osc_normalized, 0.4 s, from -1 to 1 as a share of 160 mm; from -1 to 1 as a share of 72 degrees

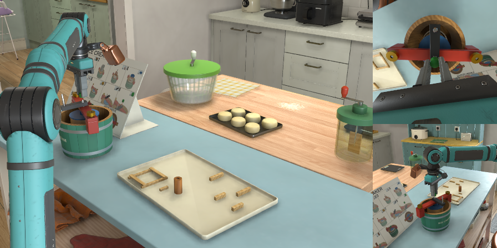R 652 450 210, 0 0 -100, 26 97 0, 20. Camera -324 -693 691, 75 54 -38, 58 -81 -1

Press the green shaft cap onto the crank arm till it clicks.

[0.002, -0.008, -0.063, 0.000, 0.000, 0.000, 1.00]
